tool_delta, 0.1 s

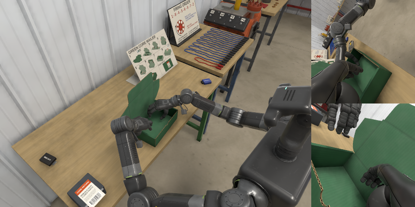R -2 930 816, -38 93 -2, -92 -38 -6, 57, tips 15 11 124, 21 82 125, 4 83 125, -12 83 122, -27 84 111. L -75 856 636, -13 97 22, -78 4 -62, 96, tips 15 12 123, 21 -104 125, 4 -107 125, -12 -106 122, -28 -103 103. Base. Camera 1796, 0 71 71, 100 0 0

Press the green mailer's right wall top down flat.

R519506452500501490490t500506500i500493500m500494500r500493500l499495499 L500500500500500500500t500501500i500498499m500500500r500500500l500499500 B500500500
